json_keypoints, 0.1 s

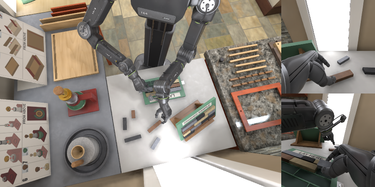R 425 57 50, -3 65 -76, 85 42 32, 9, tips 13 24 104, 13 54 105, 5 37 53, -8 35 47, -18 35 43. L 591 169 71, 54 -20 -81, -50 -86 -13, 19, tips 13 -18 104, 13 -62 106, 5 -37 62, -8 -34 55, -18 -33 50. Base. Camera 718 96 938, -27 -8 -96, -29 96 0
{"right": {"points": [428.1, -21.1, 141.7, 412.6, 50.7, 45.7, 437.0, 62.7, 55.0], "thumb": [13.4, 24.3, 104.3], "index": [13.1, 54.0, 105.2], "middle": [5.5, 37.4, 52.9], "ring": [-8.0, 35.3, 47.4], "little": [-18.1, 34.8, 42.8]}, "left": {"points": [525.5, 192.3, 168.7, 581.2, 151.9, 68.5, 600.6, 185.3, 73.4], "thumb": [12.6, -17.6, 104.1], "index": [12.8, -61.8, 105.5], "middle": [5.1, -36.6, 61.9], "ring": [-8.2, -33.5, 55.5], "little": [-17.7, -33.0, 49.8]}, "base": [0.0, 0.0, 0.000]}

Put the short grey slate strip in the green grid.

{"right": {"points": [431.5, -21.4, 139.5, 417.4, 51.5, 44.7, 434.0, 60.5, 51.2], "thumb": [14.6, 35.6, 101.2], "index": [14.5, 42.3, 101.3], "middle": [5.5, 37.4, 52.8], "ring": [-8.1, 35.4, 47.2], "little": [-17.9, 34.8, 42.7]}, "left": {"points": [586.5, 204.3, 155.5, 649.6, 163.3, 60.0, 665.4, 198.8, 63.1], "thumb": [12.7, -17.4, 104.2], "index": [12.8, -61.4, 105.5], "middle": [4.7, -37.1, 61.9], "ring": [-8.2, -33.6, 55.5], "little": [-17.5, -32.9, 49.8]}}
